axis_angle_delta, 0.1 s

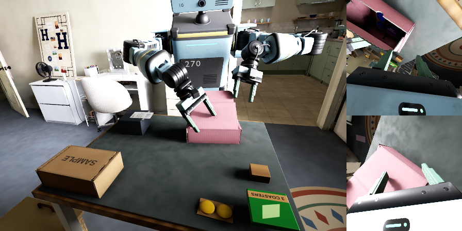R 612 -7 105, 5 52 -86, 65 -67 -37, 90. L 499 158 157, 53 -22 -82, -12 94 -33, 62. Base. Camera 1214 -50 419, -90 -12 -43, -10 99 -6

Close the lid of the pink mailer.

right position: -0.6 0.1 -1.8; rotation: -0.95 -0.07 0.30 0.9; gripper: 9.0
left position: -1.0 -3.4 2.3; rotation: -0.55 0.83 -0.03 16.1; gripper: 9.2
base: 0.0 0.0 0.0
